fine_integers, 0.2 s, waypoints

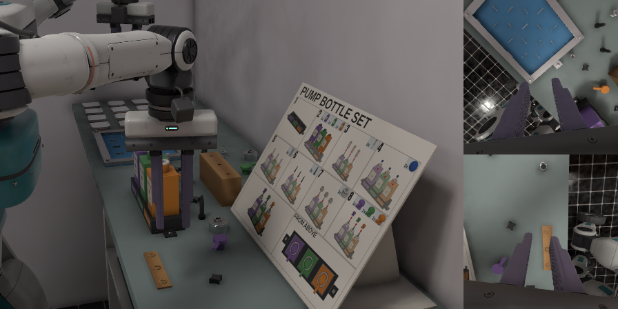R 372 -293 124, 0 1 -100, -100 5 0, 27. L 320 320 229, 0 0 -100, 91 -42 0, 35. Base. Camera 307 -1092 509, 18 93 -33, 98 -18 2
37166,-29320,12398,-21661,22675,70,2747,31975,32012,22893,-26509,-16849,14,3501,0,0,0

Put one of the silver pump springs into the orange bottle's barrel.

37310,-34195,10683,-21694,22728,-19,2747,31978,32009,22895,-26496,-16847,9,3501,-21,0,-1
